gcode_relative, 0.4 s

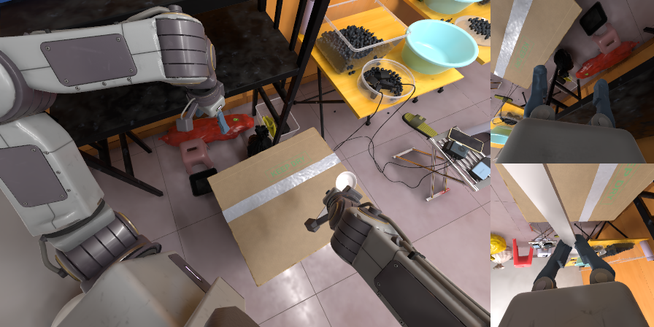R 436 -108 162, 53 -2 -85, 5 100 1, 2. L 371 270 264, 0 0 -100, 0 100 0, 72. Base. Head 37 69. Camera 204 34 662, 29 22 -93, 61 -79 0

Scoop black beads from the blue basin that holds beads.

T1 G91 G1 X-49.9 Y5.5 Z46.0 A-0.2 B0.0 C9.7 S0.5
